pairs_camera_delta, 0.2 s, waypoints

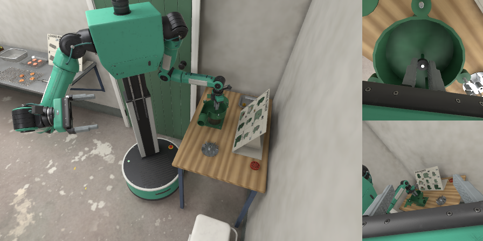R -317 -33 745, 95 -14 27, 23 91 -34, 110. L 253 -99 1493, 3 70 71, 24 69 -69, 20. Base. Camera 1151, -2 -70 -72

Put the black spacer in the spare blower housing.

R: position x=+0 y=+0 z=+0 rotation rx=-0.1 ry=+0.0 rz=+0.0 | L: position x=+0 y=+4 z=+4 grip=-19 | base forward=+0 left=+0 turn_left=+0.0
